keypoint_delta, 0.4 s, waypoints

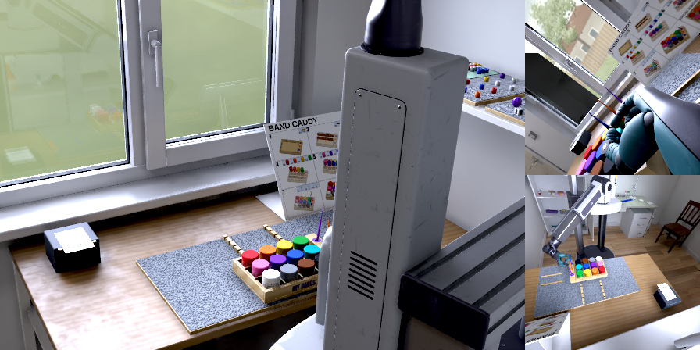R 213 894 1561, -98 -8 -21, -20 -3 98, 0, tips 18 37 104, 20 55 103, 6 34 79, -8 30 71, -17 31 64. Base. Camera 1000, 1 41 91, 100 -3 0

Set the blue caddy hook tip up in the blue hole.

R500500500501500495499500505t500493500i499510502m500502508r500501505l500501503 B500500500
